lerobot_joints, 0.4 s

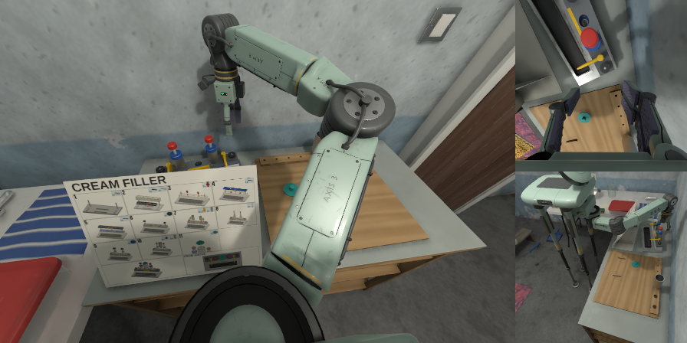R joints 44 113 -81 83 -68 101 -32, 765 10 1012, 0 1 -100, 96 -26 0, 70. Torso joints 612. Base. Head -7 47. Camera 235 -10 1341, 68 -9 -73, -13 -99 0
{"j1.pos": 44.4, "j2.pos": 112.9, "j3.pos": -80.9, "j4.pos": 83.2, "j5.pos": -67.5, "j6.pos": 100.9, "j7.pos": -31.9, "grip.pos": 58, "t1.pos": 612.1, "forward.pos": 0.0, "left.pos": 0.0, "turn_left.pos": 0.0, "pan.pos": -7.2, "tilt.pos": 47.0}

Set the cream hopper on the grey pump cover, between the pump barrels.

{"j1.pos": 52.3, "j2.pos": 112.1, "j3.pos": -82.3, "j4.pos": 79.3, "j5.pos": -69.2, "j6.pos": 101.1, "j7.pos": -31.4, "grip.pos": 58, "t1.pos": 612.1, "forward.pos": 0.0, "left.pos": 0.0, "turn_left.pos": 0.0, "pan.pos": -7.1, "tilt.pos": 47.0}
